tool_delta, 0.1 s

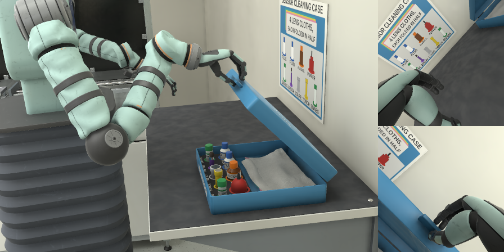R 102 295 1139, 55 83 5, 83 -55 9, 13, tips 13 27 105, 18 52 105, 4 52 105. L -122 459 1603, 18 98 2, -98 18 -10, 59, tips 12 -4 104, 18 -75 105, 3 -75 105. Base. Camera 591, -2 34 94, 100 7 0

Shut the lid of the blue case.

R500470504495500500499t500501500m500500500 L500500500500500500501t500499500i500500500m500500500 B500500500
